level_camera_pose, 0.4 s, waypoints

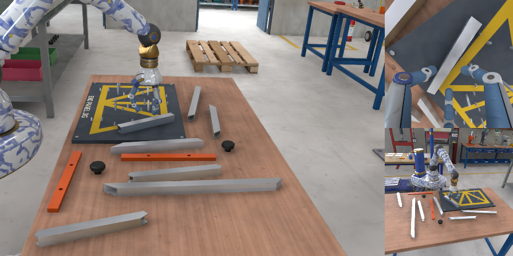R -121 524 1285, 0 100 1, -60 0 80, 55, tips 0 -36 147, 31 18 147, -31 18 147. Base. Camera 604, 2 42 91, 100 -6 0
R470631571500600501440500580055t500500500i500500500m500500500 B500500500

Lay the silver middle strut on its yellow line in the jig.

R470641571499600501439499579055
